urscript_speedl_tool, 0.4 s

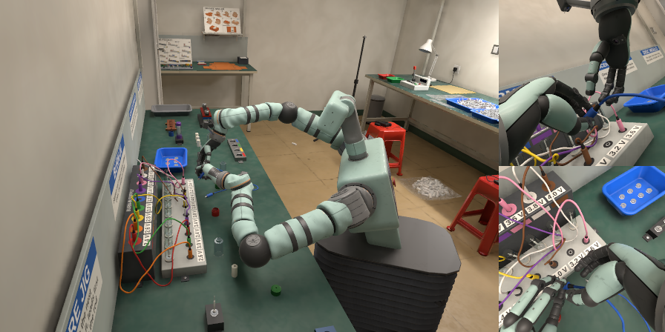R -149 597 1168, -7 68 -73, -53 59 61, 31, tips 12 18 105, 20 61 105, 5 61 105. L -152 616 1135, -51 61 60, 69 71 -13, 7, tips 12 -28 104, 20 -48 105, 5 -47 105. Base. Camera 747, 2 45 89, 100 -5 0

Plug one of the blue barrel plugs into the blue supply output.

speedl(in_tool([0.004, 0.000, 0.056, 0.00, -0.06, 0.00]), a=5) # right
rq_move(160) # right
set_thumb([0.000, 0.000, 0.000]) # right
set_index([0.000, 0.000, 0.000]) # right
set_middle([0.000, 0.000, 0.000]) # right
speedl(in_tool([0.000, 0.000, 0.000, 0.00, 0.00, 0.00]), a=5) # left
rq_move(255) # left
set_thumb([0.000, 0.000, 0.000]) # left
set_index([0.000, 0.000, 0.000]) # left
set_middle([0.000, 0.000, 0.000]) # left
set_base([0.000, 0.000, 0.000])
